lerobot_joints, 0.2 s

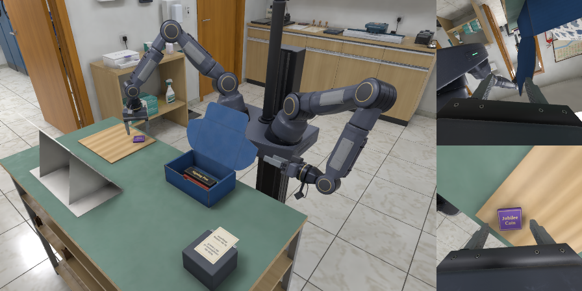R joints 31 33 -5 95 -20 43 -72, 411 -467 58, -1 0 -100, 77 -64 -1, 82. L joints 61 44 13 114 31 83 -4, 286 219 141, 0 -100 -1, 90 0 43, 64. Torso joints 576. Base. Camera 1112 664 770, -64 -55 -53, -66 76 0
{"right_j1.pos": 31.5, "right_j2.pos": 32.7, "right_j3.pos": -5.3, "right_j4.pos": 94.8, "right_j5.pos": -20.0, "right_j6.pos": 42.7, "right_j7.pos": -72.3, "right_grip.pos": 75, "left_j1.pos": 61.2, "left_j2.pos": 44.5, "left_j3.pos": 13.3, "left_j4.pos": 113.9, "left_j5.pos": 31.4, "left_j6.pos": 82.8, "left_j7.pos": -4.4, "left_grip.pos": 58, "t1.pos": 576.3, "forward.pos": 0.0, "left.pos": 0.0, "turn_left.pos": 0.0}

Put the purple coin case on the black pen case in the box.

{"right_j1.pos": 32.2, "right_j2.pos": 36.2, "right_j3.pos": -5.8, "right_j4.pos": 95.0, "right_j5.pos": -20.6, "right_j6.pos": 38.6, "right_j7.pos": -71.7, "right_grip.pos": 75, "left_j1.pos": 61.3, "left_j2.pos": 44.5, "left_j3.pos": 13.3, "left_j4.pos": 113.9, "left_j5.pos": 31.4, "left_j6.pos": 82.8, "left_j7.pos": -4.5, "left_grip.pos": 58, "t1.pos": 576.4, "forward.pos": 0.2, "left.pos": 0.0, "turn_left.pos": 0.0}
